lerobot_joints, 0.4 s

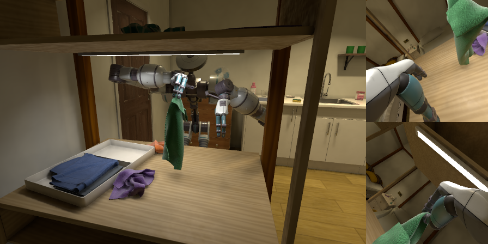R joints 141 33 -97 116 21 -72 75, 812 42 1235, 76 -4 -65, 62 35 70, 0, tips 19 45 152, 30 64 155, 6 63 155. L joints 85 51 -35 125 50 -103 52, 683 250 1032, 0 0 -100, -100 -8 0, 118, tips 21 11 153, 30 -127 154, 6 -128 154. Torso joints 379. Base. Camera 1790 268 1383, -94 -19 -27, -20 98 0
{"right_j1.pos": 141.0, "right_j2.pos": 32.9, "right_j3.pos": -96.5, "right_j4.pos": 116.3, "right_j5.pos": 21.2, "right_j6.pos": -71.5, "right_j7.pos": 74.7, "right_grip.pos": 0, "right_thumb_x.pos": 19.3, "right_thumb_y.pos": 45.1, "right_thumb_z.pos": 152.3, "right_index_x.pos": 30.1, "right_index_y.pos": 63.8, "right_index_z.pos": 155.2, "right_middle_x.pos": 6.5, "right_middle_y.pos": 63.5, "right_middle_z.pos": 155.1, "left_j1.pos": 85.4, "left_j2.pos": 51.3, "left_j3.pos": -35.1, "left_j4.pos": 124.8, "left_j5.pos": 50.4, "left_j6.pos": -103.0, "left_j7.pos": 52.3, "left_grip.pos": 99, "left_thumb_x.pos": 21.1, "left_thumb_y.pos": 11.1, "left_thumb_z.pos": 152.6, "left_index_x.pos": 30.2, "left_index_y.pos": -126.6, "left_index_z.pos": 154.5, "left_middle_x.pos": 6.3, "left_middle_y.pos": -127.7, "left_middle_z.pos": 154.0, "t1.pos": 379.0, "forward.pos": 0.0, "left.pos": 0.0, "turn_left.pos": 0.0}

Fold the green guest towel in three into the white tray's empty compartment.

{"right_j1.pos": 143.8, "right_j2.pos": 36.6, "right_j3.pos": -96.4, "right_j4.pos": 122.2, "right_j5.pos": 19.7, "right_j6.pos": -72.6, "right_j7.pos": 73.3, "right_grip.pos": 0, "right_thumb_x.pos": 25.0, "right_thumb_y.pos": 76.3, "right_thumb_z.pos": 139.5, "right_index_x.pos": 28.2, "right_index_y.pos": 39.0, "right_index_z.pos": 143.7, "right_middle_x.pos": 6.6, "right_middle_y.pos": 51.8, "right_middle_z.pos": 148.4, "left_j1.pos": 85.4, "left_j2.pos": 51.3, "left_j3.pos": -35.2, "left_j4.pos": 124.8, "left_j5.pos": 50.3, "left_j6.pos": -103.1, "left_j7.pos": 52.3, "left_grip.pos": 99, "left_thumb_x.pos": 21.3, "left_thumb_y.pos": 10.5, "left_thumb_z.pos": 153.0, "left_index_x.pos": 30.1, "left_index_y.pos": -126.7, "left_index_z.pos": 155.0, "left_middle_x.pos": 6.3, "left_middle_y.pos": -127.5, "left_middle_z.pos": 154.0, "t1.pos": 379.2, "forward.pos": 0.1, "left.pos": -0.2, "turn_left.pos": 0.0}
